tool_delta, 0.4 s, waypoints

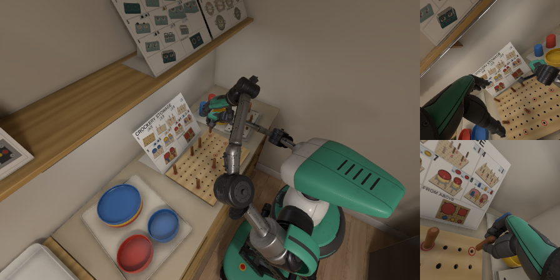R 37 900 902, -9 99 13, -60 -15 79, 9, tips 17 36 125, 22 61 126, 3 58 124, -10 40 66, -21 39 59. L 59 569 624, 0 100 0, 83 0 -55, 96, tips 15 12 123, 21 -106 124, 4 -106 125, -13 -107 122, -28 -104 102. Base. Camera 1895, 3 75 66, 100 -4 0

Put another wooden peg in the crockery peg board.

R502499507500500500491t500512496i499494499m501494498r500500500l500500500 L501501500 B500500500
